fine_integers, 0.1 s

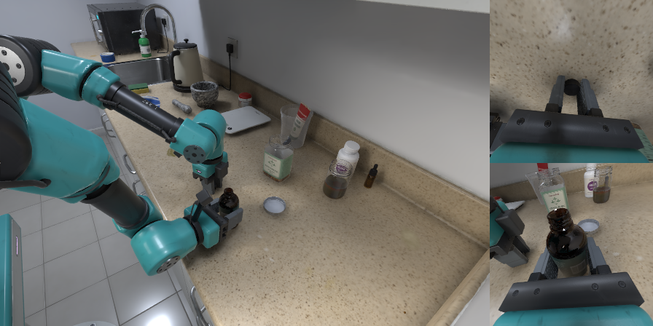R 650 -256 48, 98 13 -14, 13 -99 1, 47. L 677 -120 12, 0 0 -100, 94 34 0, 24. Camera 421 -617 518, 48 64 -61, 81 -59 2
64955,-25606,4753,-23050,-1575,-20094,4708,67746,-12001,1213,17990,25742,24,2408

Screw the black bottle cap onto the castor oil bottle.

64957,-25610,4754,-23053,-1587,-20106,3739,67745,-12005,1214,17984,25742,39,52
